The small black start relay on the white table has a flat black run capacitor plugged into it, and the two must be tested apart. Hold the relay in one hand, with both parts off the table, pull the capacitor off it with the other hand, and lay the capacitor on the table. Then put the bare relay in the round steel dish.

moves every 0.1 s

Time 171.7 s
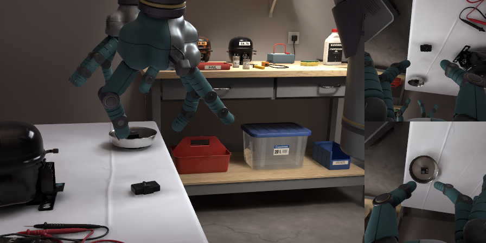C514 R462546550497600500409497458054t500458732i537664706m500540734r463664707e521364529 L486552451490595530409504459095t500563732i537339710m500440734r463339709e581405455

Lr500497497
hold
hold
hold
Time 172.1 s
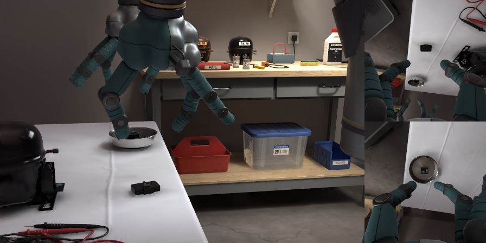C514 R462546550497600500409497458054t500458732i537664706m500540734r463664707e521364529 L486552451490595530409504459095t500563732i537339710m500440734r463336707e581405455

hold
hold
hold
hold
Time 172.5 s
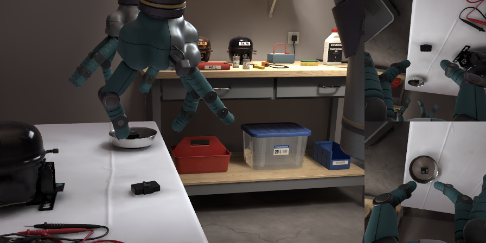C514 R462546550497600500409497458054t500458732i537664706m500540734r463664707e521364529 L486552451490595530409504459095t500563732i537339710m500440734r463336706e581405455

hold
hold
hold
hold
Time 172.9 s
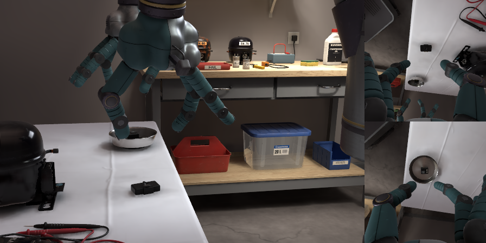C514 R462546550497600500409497458054t500458732i537664706m500540734r463664707e521364529 L486552451490595530409504459095t500563732i537339710m500440734r463336706e581405455

done
